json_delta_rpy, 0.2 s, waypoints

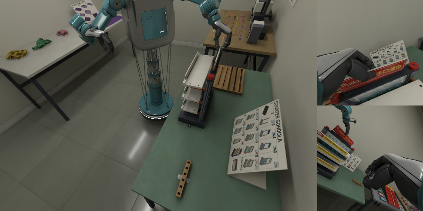R 392 -396 1228, 44 25 -86, 75 43 50, 19, tips 15 30 125, 24 64 126, 6 64 125. L 659 148 1210, 30 -28 -91, -70 -71 -2, 1, tips 14 -38 124, 24 -53 125, 6 -54 125. Base. Camera 1213 -452 1600, -63 25 -74, 42 91 -5

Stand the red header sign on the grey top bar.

{"right": {"position": {"x": 0.1, "y": -0.1, "z": -0.1}, "grip": 0.21, "thumb": {"thumb_x": 0.1, "thumb_y": -0.8, "thumb_z": 0.0}, "index": {"index_x": 0.0, "index_y": 0.4, "index_z": 0.1}, "middle": {"middle_x": 0.0, "middle_y": -0.1, "middle_z": -0.1}}, "left": {"position": {"x": -2.4, "y": 1.5, "z": -5.6}, "rotation": {"roll": -2.6, "pitch": -1.8, "yaw": 0.0}, "grip": 0.00, "thumb": {"thumb_x": 1.6, "thumb_y": -7.7, "thumb_z": -2.1}, "index": {"index_x": -1.7, "index_y": 4.0, "index_z": -1.8}, "middle": {"middle_x": -0.5, "middle_y": 4.4, "middle_z": -2.3}}, "base": {"forward": -0.1, "left": -0.1, "turn_left": 0.0}}
